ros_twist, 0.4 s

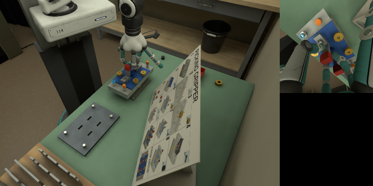R 374 166 112, 0 0 -100, 35 -94 0, 23, tips 0 -20 146, 112 -36 130, 12 16 146, -11 16 146, -111 -36 131. Base. Camera 938 -186 636, -57 38 -73, 57 82 -2

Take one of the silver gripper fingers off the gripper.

twist: {linear: {x: 0.000, y: 0.000, z: -0.005}, angular: {x: 0.00, y: 0.00, z: 0.00}}
gripper: {position: 0.014}
thumb: {thumb_x: 0.000, thumb_y: 0.008, thumb_z: 0.003}
index: {index_x: 0.001, index_y: -0.002, index_z: -0.001}
middle: {middle_x: -0.005, middle_y: -0.008, middle_z: 0.004}
ring: {ring_x: 0.005, ring_y: -0.007, ring_z: 0.004}
little: {little_x: -0.002, little_y: -0.002, little_z: -0.001}
cmd_vel: {linear: {x: 0.000, y: 0.000}, angular: {z: 0.000}}
